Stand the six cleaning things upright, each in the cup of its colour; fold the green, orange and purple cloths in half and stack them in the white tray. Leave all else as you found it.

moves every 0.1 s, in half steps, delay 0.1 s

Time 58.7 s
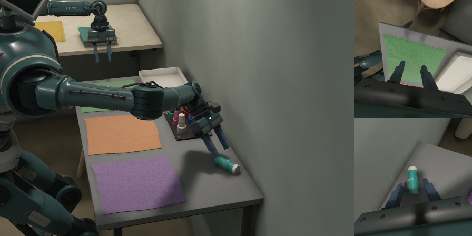C530 R543724578550579464441500419052e486656534 L430709722507597475597500526042e352657729

R504542501
R503544500
R501536501
R500524500
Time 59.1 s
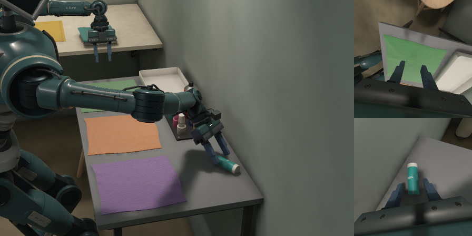C530 R544732579549579464441500419052e486659536 L430709722507597475597500526042e352657729

hold
hold
R500500500500498500467
hold
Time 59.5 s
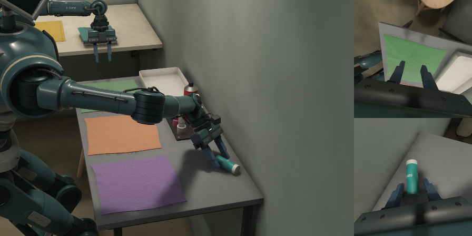C530 R544735579550579464441500419052e486661537 L430709722507597475597500526042e352657729

hold
hold
hold
hold
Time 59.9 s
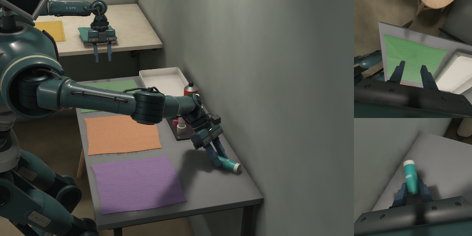C530 R544735579550579464442500419029e486661536 L430709722507597475597500526042e352657729

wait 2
R499488499500502500500
R497476497500506500500
R490478493501518499500
R480488486499528499500
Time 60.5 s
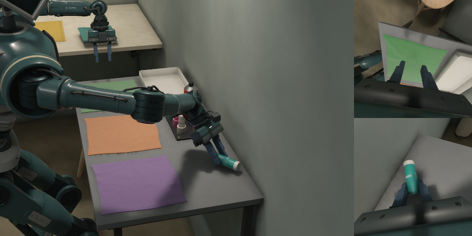C530 R544733579549579463440500420029e486660536 L430709722507597475597500526042e352657729

R474496484499536499500
R471498484500538500500
R471500484500538500500
R471502484500538500500
